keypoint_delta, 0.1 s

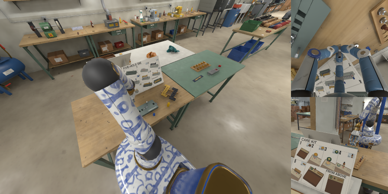R -133 647 523, -12 94 31, -68 -30 67, 7, tips 0 -12 146, 10 6 146, -10 5 146. Base. Camera 761, 0 76 65, 100 0 0

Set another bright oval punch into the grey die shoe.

R545501492514504479517515462t500508496i490493494m509495495
